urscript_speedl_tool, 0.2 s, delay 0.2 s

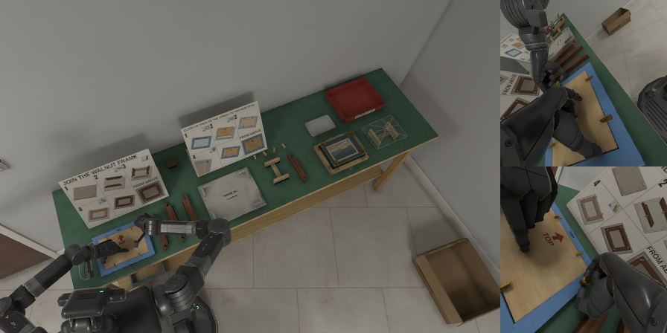R -494 1694 523, 1 100 0, -81 1 59, 10, tips 17 29 106, 17 65 108, 7 44 75, -10 40 66, -21 39 59. L -615 1684 389, 0 100 1, -87 0 -49, 69, tips 16 11 122, 15 -103 124, 6 -44 74, -10 -40 66, -21 -39 60. Base. Camera 1709, 1 89 46, 100 -1 0

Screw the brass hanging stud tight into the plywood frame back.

speedl(in_tool([0.000, 0.006, 0.000, 0.01, -0.03, -1.29]), a=5) # right
rq_move(229) # right
set_thumb([0.000, 0.000, 0.000]) # right
set_index([0.000, 0.000, 0.000]) # right
set_middle([0.000, 0.000, 0.000]) # right
set_ring([0.000, 0.000, 0.000]) # right
set_little([0.000, 0.000, 0.000]) # right
speedl(in_tool([0.000, 0.000, 0.000, 0.00, 0.00, 0.00]), a=5) # left
rq_move(111) # left
set_thumb([0.000, 0.000, 0.000]) # left
set_index([0.000, 0.000, 0.000]) # left
set_middle([0.000, 0.000, 0.000]) # left
set_ring([0.000, 0.000, 0.000]) # left
set_little([0.000, 0.000, 0.000]) # left
set_base([0.000, 0.000, 0.00])
